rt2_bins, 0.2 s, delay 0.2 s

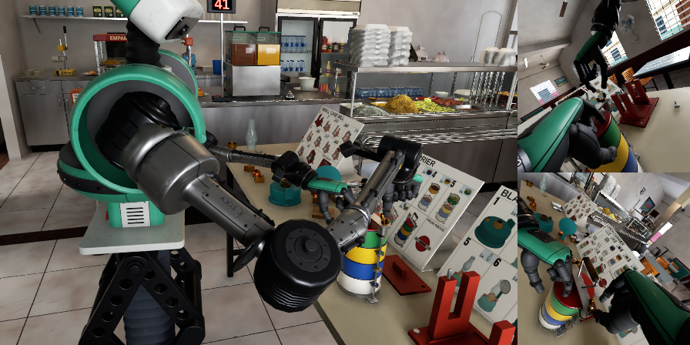R 521 -62 266, 6 16 -99, 62 76 16, 5, tips 15 32 124, 15 61 125, 6 43 74, -10 40 66, -21 39 60. L 456 10 196, 30 -45 -84, -72 47 -51, 29, tips 15 -16 125, 15 -77 125, 6 -43 74, -10 -41 66, -22 -39 59. Base. Camera 84 -799 646, 17 92 -35, 98 -17 2

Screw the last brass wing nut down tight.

0 128 128 128 123 102 199 240 128 128 128 128 128 128 128 128 128 128 128 128 128 128 128 128 128 128 128 128 128 218 128 128 128 128 127 129 128 128 128 128 128 128 128 128 128 128 128 128
